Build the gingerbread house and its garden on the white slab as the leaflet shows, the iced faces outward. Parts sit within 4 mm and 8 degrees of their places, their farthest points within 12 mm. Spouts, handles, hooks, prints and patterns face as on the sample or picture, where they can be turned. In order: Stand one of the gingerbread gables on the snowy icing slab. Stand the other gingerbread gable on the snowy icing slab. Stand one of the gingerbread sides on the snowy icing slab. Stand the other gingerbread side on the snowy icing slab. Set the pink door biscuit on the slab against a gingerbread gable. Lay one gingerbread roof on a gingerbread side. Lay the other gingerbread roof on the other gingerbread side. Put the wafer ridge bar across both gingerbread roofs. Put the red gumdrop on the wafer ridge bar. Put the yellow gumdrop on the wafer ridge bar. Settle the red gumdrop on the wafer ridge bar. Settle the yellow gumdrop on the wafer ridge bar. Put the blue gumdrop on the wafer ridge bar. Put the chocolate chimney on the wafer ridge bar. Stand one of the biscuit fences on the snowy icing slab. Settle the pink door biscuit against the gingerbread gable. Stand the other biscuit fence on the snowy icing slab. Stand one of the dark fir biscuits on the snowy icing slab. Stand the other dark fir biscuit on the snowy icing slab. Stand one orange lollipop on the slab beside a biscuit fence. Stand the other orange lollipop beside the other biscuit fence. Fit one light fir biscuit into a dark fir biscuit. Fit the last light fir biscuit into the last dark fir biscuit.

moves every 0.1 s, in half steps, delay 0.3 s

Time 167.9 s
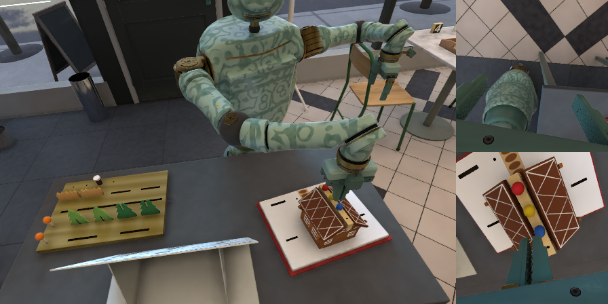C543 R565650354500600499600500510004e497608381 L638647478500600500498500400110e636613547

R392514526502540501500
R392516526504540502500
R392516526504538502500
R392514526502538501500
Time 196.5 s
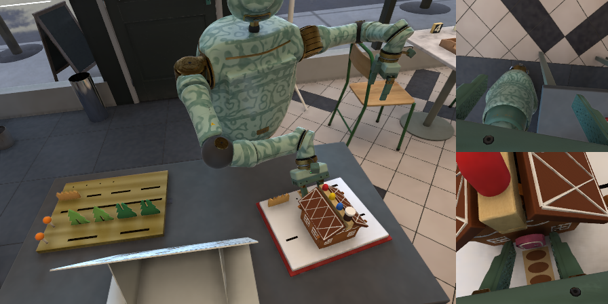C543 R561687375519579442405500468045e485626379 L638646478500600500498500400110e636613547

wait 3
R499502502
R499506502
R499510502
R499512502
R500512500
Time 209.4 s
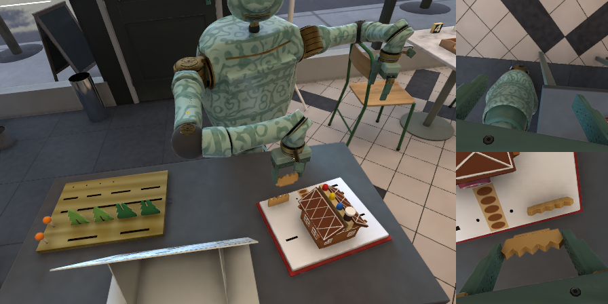C543 R541671391499600501404499471076e472610373 L638646478500600500498500400110e636613547

R604508517499498497500
R589524514499498497500
R573540511499498497500
R543546504
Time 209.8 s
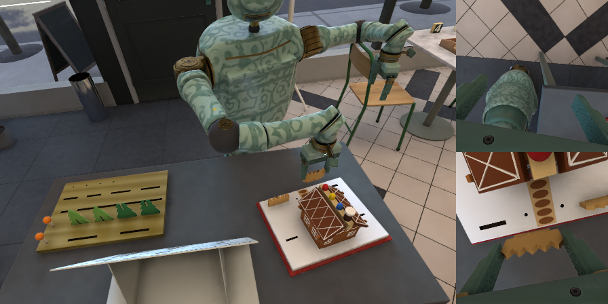C543 R565672395499600501405499470076e495612380 L638646478500600500498500400110e636613547

R516544499
R500526496
hold
R499500497
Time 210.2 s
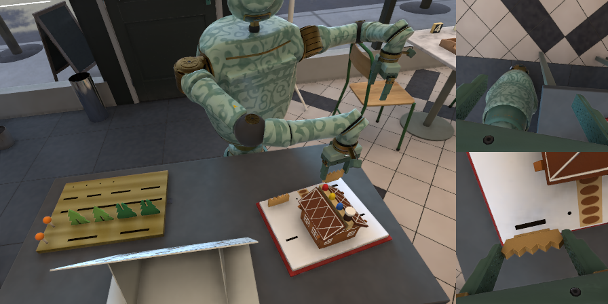C543 R581679399499600501405500469076e509617389 L638647478500600500498500400110e636613547

hold
R498502499
R498508499
R498514499
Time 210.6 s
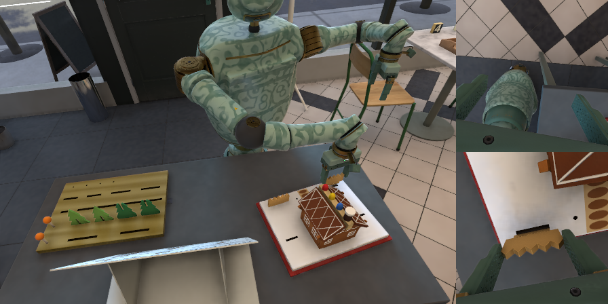C543 R581682398500600501405500469076e509619390 L638646478500600500498500400110e636613547

R500518500
R500516500
R500516500
R500514500
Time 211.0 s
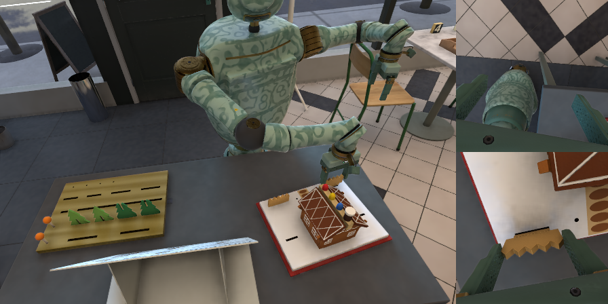C543 R581685398500600501405500469076e509620390 L638646478500600500498500400110e636613547

R500510500
hold
hold
R500502500500500500510
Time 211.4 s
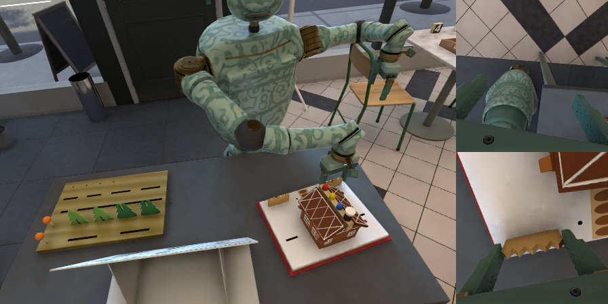C543 R581688398500600501405500469076e509622391 L638646478500600500498500400110e636613547

hold
hold
hold
hold
hold
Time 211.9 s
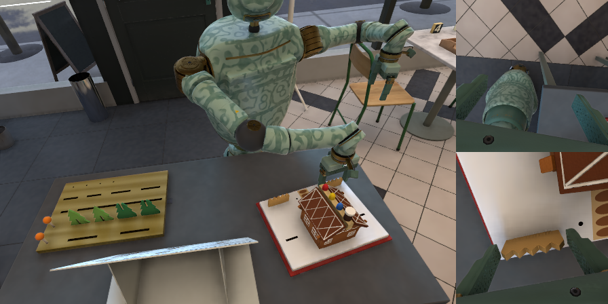C543 R581688398500600501405500469086e509623391 L638647478500600500498500400110e636613547

R498478499
R496456500
R483444498
R462446494
R429462489500502500500
